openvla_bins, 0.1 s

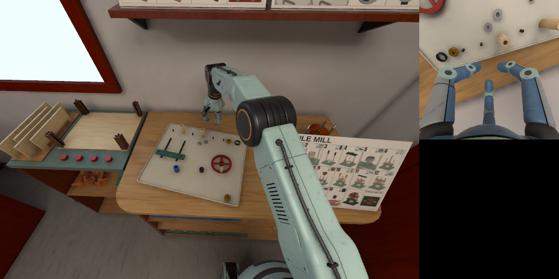R 18 -102 832, -3 59 81, -49 -72 50, 36, tips 0 -26 147, 22 13 146, -23 13 146. Base. Camera 701, 0 -63 -77

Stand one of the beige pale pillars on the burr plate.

119 128 131 129 130 130 64 128 128 128 128 128 128 128 128 128 128 128 128
